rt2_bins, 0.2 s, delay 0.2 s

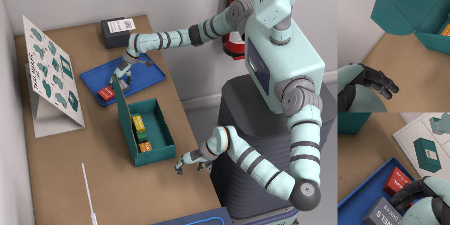R 540 -308 819, 0 0 -100, 95 30 0, 50, tips 13 8 105, 18 70 105, 4 70 105. L 432 238 933, 0 0 -100, -98 18 0, 50, tips 13 -9 104, 18 -70 106, 3 -71 105. Base. Camera 792 1074 2307, -20 -61 -77, -96 29 2

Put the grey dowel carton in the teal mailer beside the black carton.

0 128 128 128 128 128 128 146 128 129 128 128 126 128 128 126 128 128 128 128 128 128 128 97 128 128 128 128 128 128 128 128 128 128 128 128
